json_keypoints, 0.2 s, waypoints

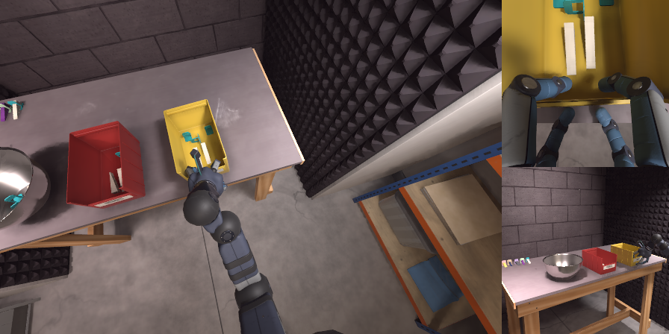R 482 65 36, 58 0 -82, -57 -71 -41, 50, tips 0 -34 146, 33 1 146, 0 32 146, -32 0 146. Base. Camera 254 -16 617, 35 -11 -93, -29 -96 0
{"arm": {"points": [412.9, 64.2, 133.9, 502.4, 89.5, 50.4, 462.2, 40.0, 21.6], "thumb": [0.0, -34.3, 145.9], "index": [32.7, 0.9, 145.8], "middle": [-0.1, 31.6, 145.8], "ring": [-32.0, -0.4, 145.9]}, "base": [0.0, 0.0, 0.000]}

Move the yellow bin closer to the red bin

{"arm": {"points": [412.3, 64.3, 138.8, 501.9, 89.6, 55.4, 461.7, 40.2, 26.6], "thumb": [0.0, -33.4, 146.4], "index": [33.5, 0.6, 146.6], "middle": [-0.2, 32.9, 146.3], "ring": [-33.1, -0.3, 146.4]}}
